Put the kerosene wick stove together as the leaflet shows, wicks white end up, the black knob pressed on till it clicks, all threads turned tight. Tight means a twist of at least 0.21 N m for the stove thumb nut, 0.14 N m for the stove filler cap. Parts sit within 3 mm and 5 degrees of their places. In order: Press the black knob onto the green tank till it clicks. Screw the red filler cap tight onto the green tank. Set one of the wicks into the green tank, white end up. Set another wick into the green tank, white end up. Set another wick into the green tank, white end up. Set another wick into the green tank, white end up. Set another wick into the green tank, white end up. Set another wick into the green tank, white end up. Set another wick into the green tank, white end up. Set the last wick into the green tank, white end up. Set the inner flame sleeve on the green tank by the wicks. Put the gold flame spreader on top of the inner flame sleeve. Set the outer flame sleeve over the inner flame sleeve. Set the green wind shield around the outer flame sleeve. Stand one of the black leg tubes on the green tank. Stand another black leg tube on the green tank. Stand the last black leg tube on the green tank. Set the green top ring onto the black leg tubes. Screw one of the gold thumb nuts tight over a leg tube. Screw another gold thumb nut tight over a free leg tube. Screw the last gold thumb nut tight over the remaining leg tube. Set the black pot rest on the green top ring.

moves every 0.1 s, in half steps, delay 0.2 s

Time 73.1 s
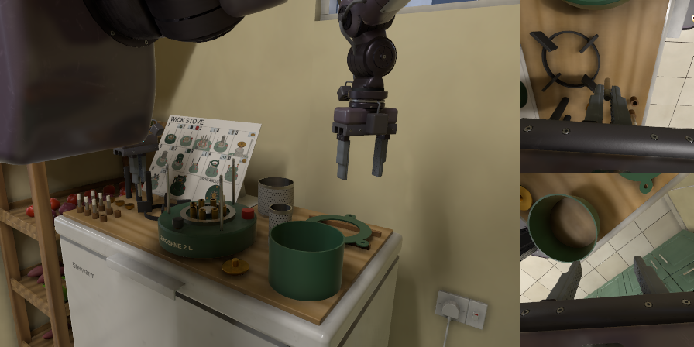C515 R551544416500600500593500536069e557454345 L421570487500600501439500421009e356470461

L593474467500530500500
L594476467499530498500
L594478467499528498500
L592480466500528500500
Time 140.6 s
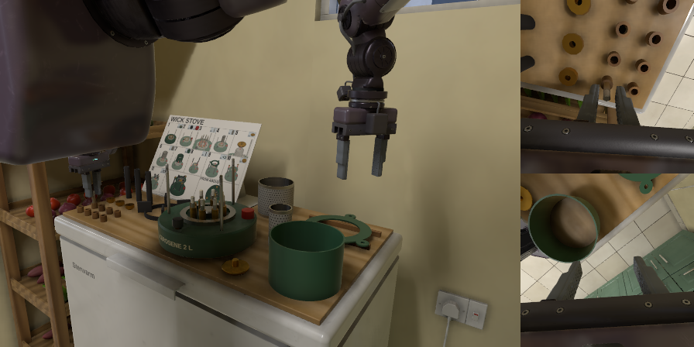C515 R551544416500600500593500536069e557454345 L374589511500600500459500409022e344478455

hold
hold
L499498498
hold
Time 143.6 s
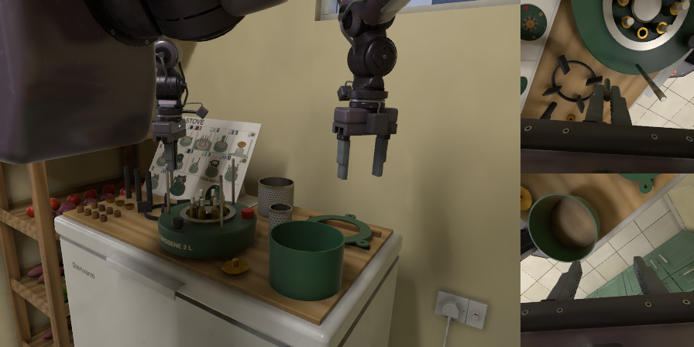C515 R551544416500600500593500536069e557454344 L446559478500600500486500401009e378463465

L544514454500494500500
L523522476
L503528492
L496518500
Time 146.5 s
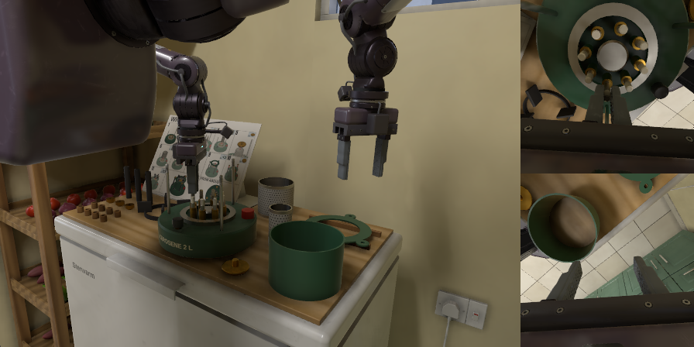C515 R551545416500600500593500536069e557454344 L461570464500600500493500400009e393470466

L496510500
L496510500
L497510499
L497508499
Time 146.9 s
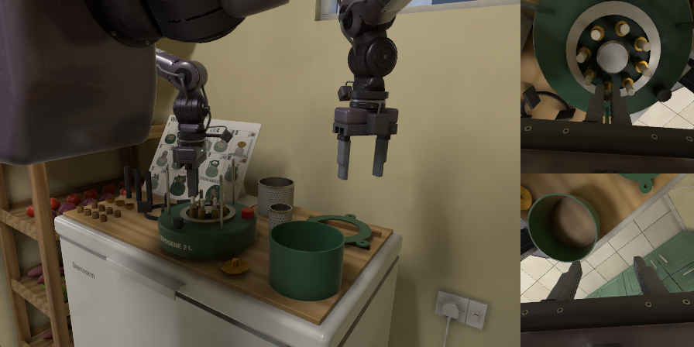C515 R551545416500600500593500536069e557454344 L461573464500600500493500400009e393472466

hold
hold
L497500499500502500511
hold
hold
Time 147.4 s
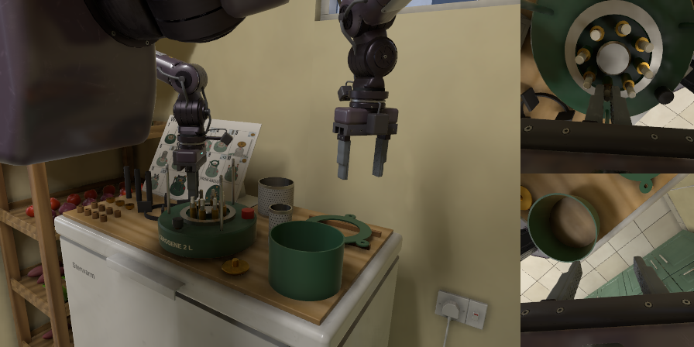C515 R551544416500600500593500536069e557454344 L461574464500600500493500400009e393473466

hold
hold
hold
R497496499 L497496499
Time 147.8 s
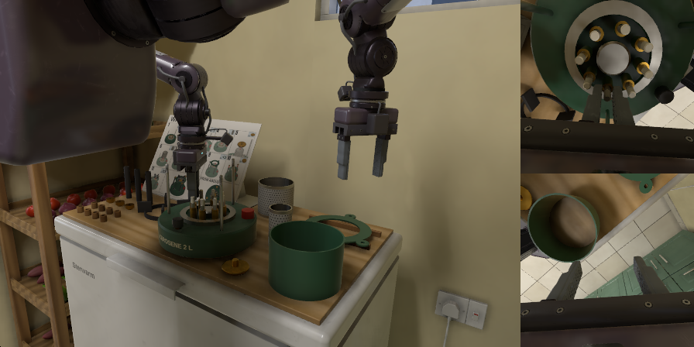C515 R551545416500600500593500536069e557454344 L461574464500600500492500400020e394473466

R496494500 L497492497
R493488503 L497474497502498499500e504482499
R485484510 L496458500
R465496531500498500500 L492456507500500500500
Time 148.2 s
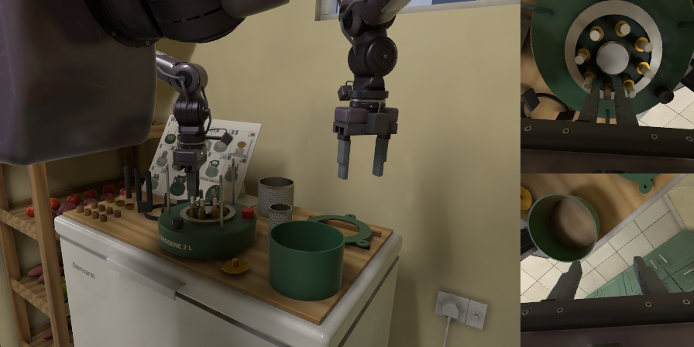C515 R551544416500600500593500535069e557454344 L461573464500600500492500400020e393472466

R446512549500496500500 L481462518500502500500
R435524565500494500500 L463468543500504500500
R429532569500494500500 L445478563500506500500
R429538569 L435484573500506500500
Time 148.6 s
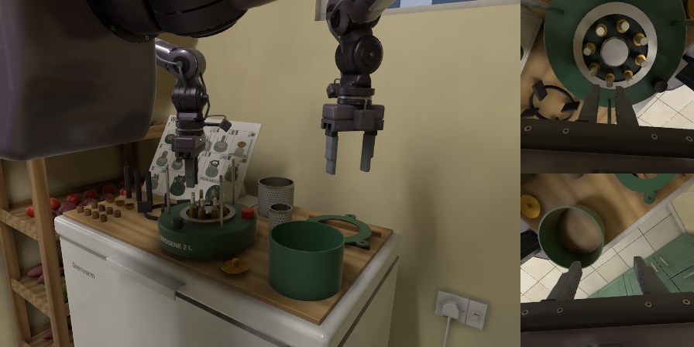C515 R545544422499600500593500537069e556452353 L459565466500600501493501400020e390467466

R432540566502496499500e465514589 L430488578500508500500
R435544563502494499500e460518589 L430494579500508500500e460488492
R438548559e457526586 L432498577500506500500
R444556555500496500500 L434498578500506500500
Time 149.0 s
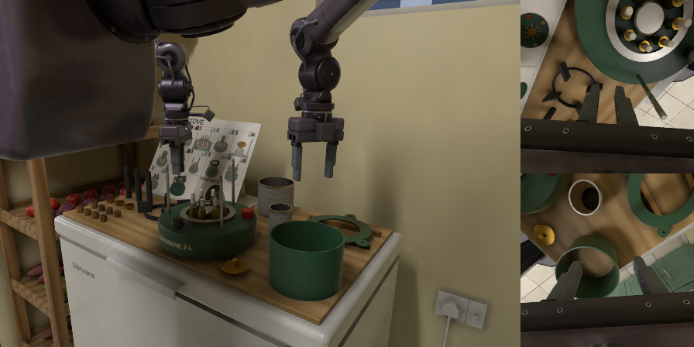C515 R532551436500600500592501540069e550453372 L448561480500600500488500401020e379465465

R454560546 L434502578500506500500
R472552526503498501500 L435506580500508500500
R488540507 L433510576501508502500
R499520498 L436514573503506501500
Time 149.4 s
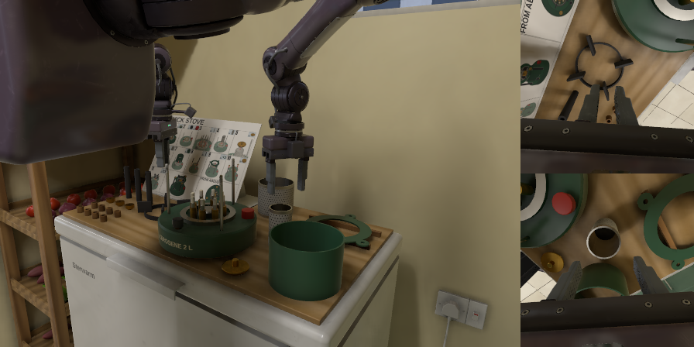C515 R518563449500600499590500543069e541460389 L433561497500600500483500401020e371464464

R502504495 L441518569502506499500
L456522552
L473524530501502502500
L487514511
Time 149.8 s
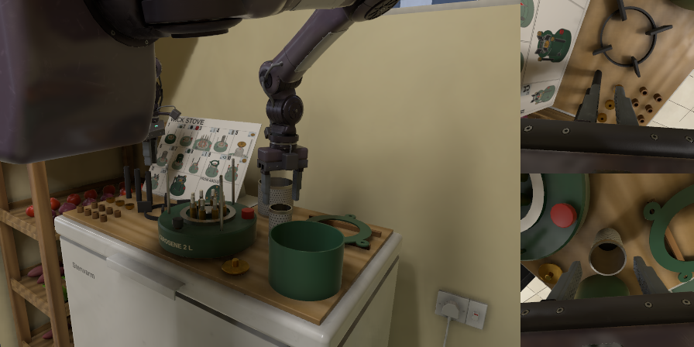C515 R516570452499600500590500543069e540464391 L417565517501600500477500403020e371466465

L498502501
L500498496
hold
hold
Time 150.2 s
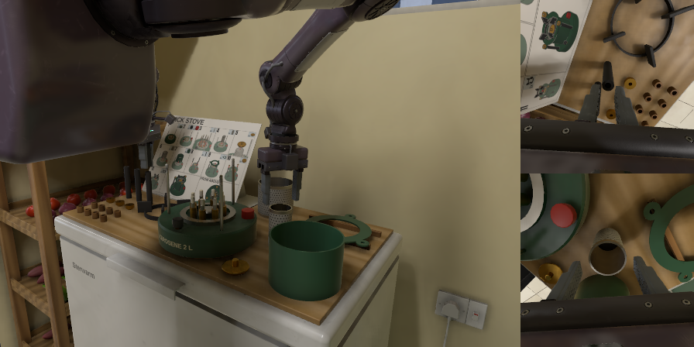C515 R516570452499600500590500543069e540464391 L413568522500600500476500403020e373469465

hold
R502500499 L502498495
R504500499
hold
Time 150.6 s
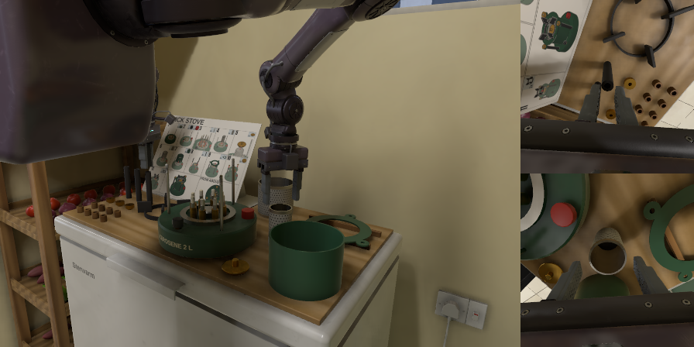C515 R516570452499600501590500543069e540464391 L413568522500600500476500403020e373469465

hold
hold
R499512498499500498500
R497526499499498498500
R497532499 L501498497
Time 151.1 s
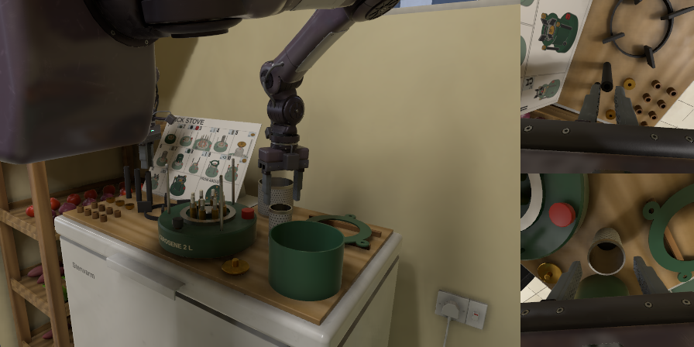C515 R516571452499600500590500543069e540464391 L413568521500600500476500403020e373469465

R499532498
R501528497
R500524496
R501512497
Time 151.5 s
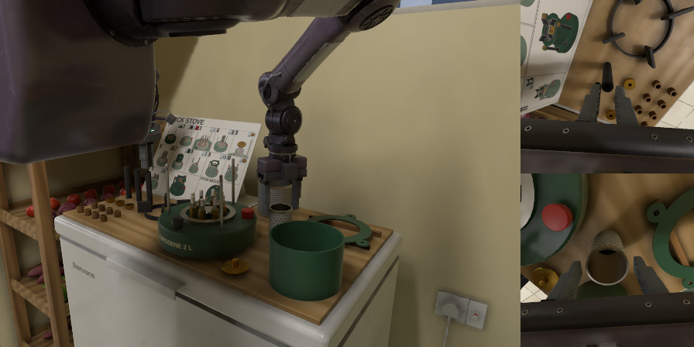C515 R516577453500600500590500544069e539468393 L414568522500600500476500403020e373469465

hold
hold
hold
R500498496500500500479 L500498496500502500509
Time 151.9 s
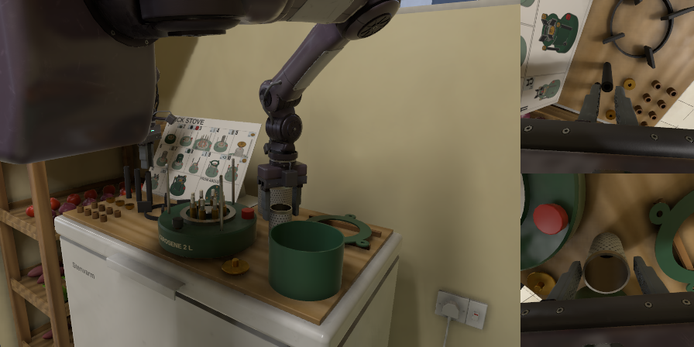C515 R516581453500600500590500544069e539470393 L414568521500600500476500403020e373469465

hold
hold
hold
hold
hold
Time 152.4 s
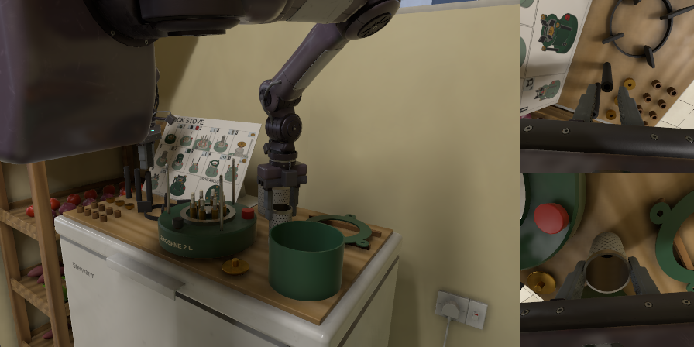C515 R516580452500600500590500544055e539470393 L414568521500600500475500403029e373469465

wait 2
R499498498
R499492498e492496507
R499470496e496480501 Le507510501
R495444498e499470496
R483420500e496460495
R465406505e487454501
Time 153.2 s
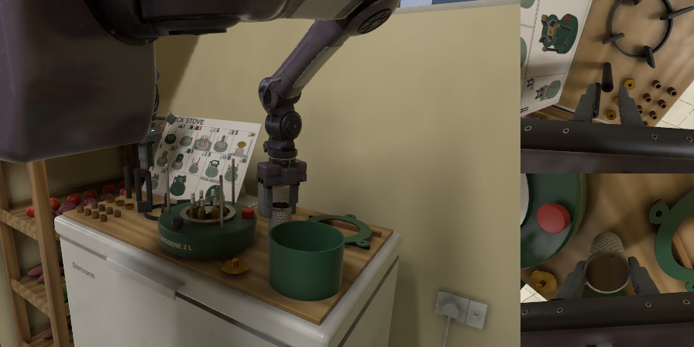C515 R516578453500600500590500544055e538468393 L414568521500600500475500403029e372469465

R443410508e477458511
R425422513e464466523
R413438515e453476534
R406450518e448486538
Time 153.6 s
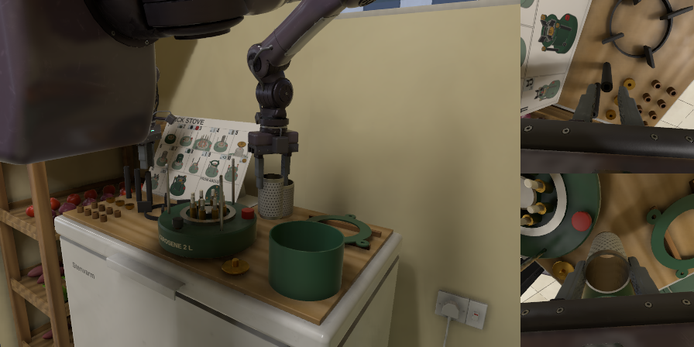C515 R508559454500600500590500544055e537458392 L414568521500600500475500403029e372469465

R402462520e441490541
R400474518e435498543
R407488515e436506540
R421504512e441510534
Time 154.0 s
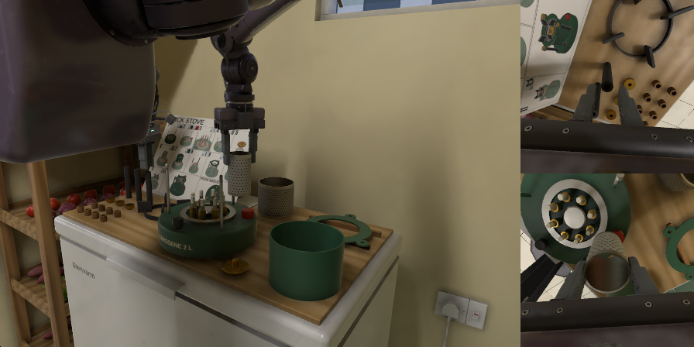C515 R490549458500600500590500544055e526453400 L414568521500600500475500403029e372469465

R451520507
R483532500
R499540498
R503540497
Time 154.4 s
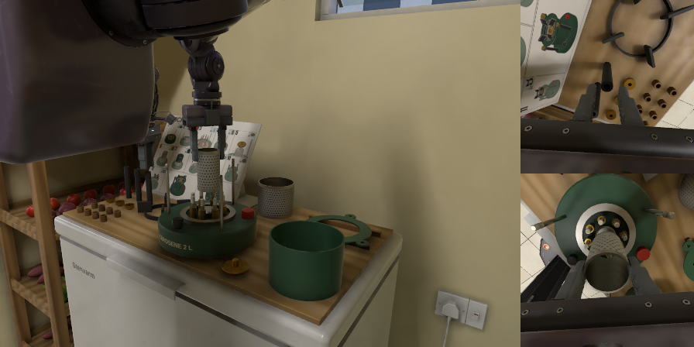C515 R471548462501600500590500544055e514455407 L413569521500600500475500403029e372469465

R502524495
R499506496
hold
hold
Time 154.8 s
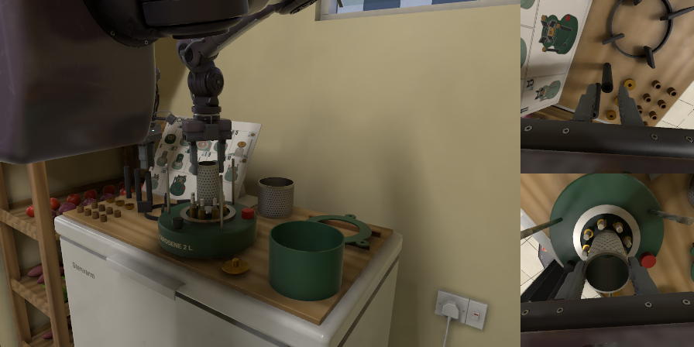C515 R470556462500600500590500544055e514459408 L414568521500600500475500403029e373469465

R503498497
hold
R505498496
R505498496
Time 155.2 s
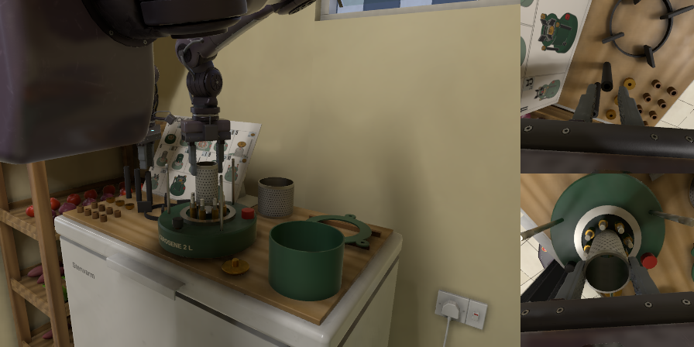C515 R470557462500600500590500544055e514459408 L413568521500600500475500403029e372469465

hold
L500496496
hold
hold
R500500496500502500500
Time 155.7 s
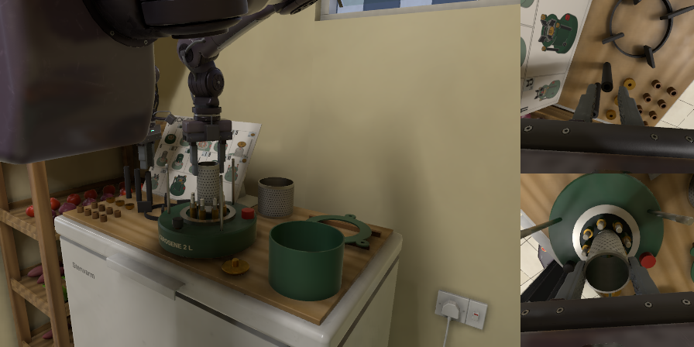C515 R471557462500600500590500544055e514459408 L414568521500600500475500403029e372469465

hold
R499502496
R499504498
R499506498502500499500
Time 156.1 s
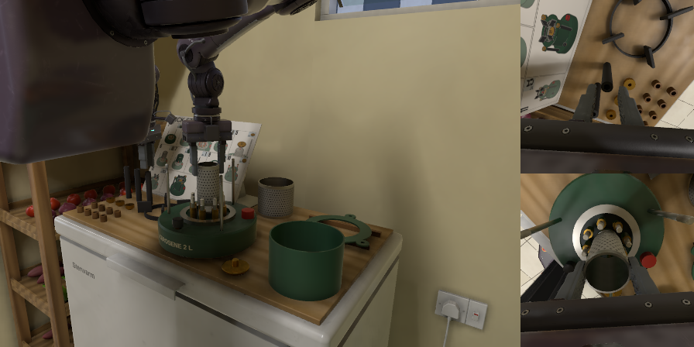C515 R470557462500600500590500543055e514460408 L414568521500600500475500403029e372469465

R500506496
R500508496
R501510497
R501510497
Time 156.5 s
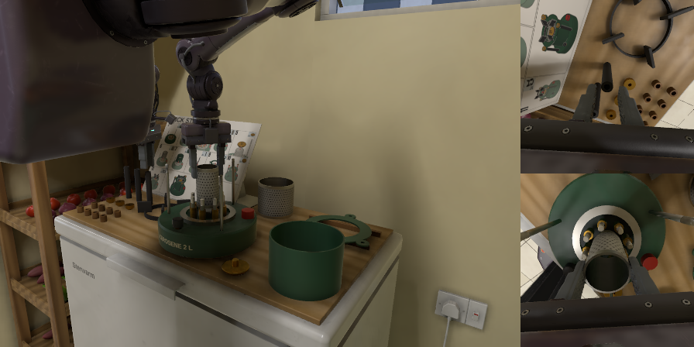C515 R470559462501600500590499543055e514460408 L414568521500600500475500403029e372469465

R500508496
R500508496
R500510496 L500498496
R503510497
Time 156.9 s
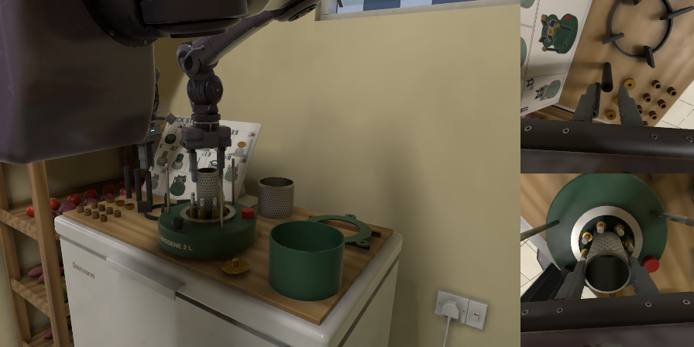C515 R470561462501600500590499543055e514462409 L414568521500600500475500403029e372469465

R503510497
R501510497
R500510496
R500508496
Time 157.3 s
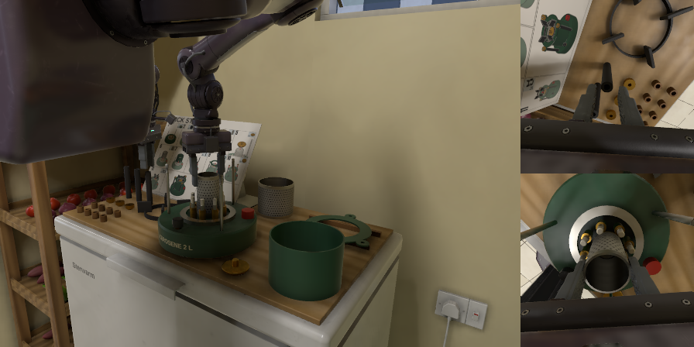C515 R470564462501600500590499543055e514463409 L414568521500600500475500403029e372469465

R501506497
hold
hold
R500500496501500502511
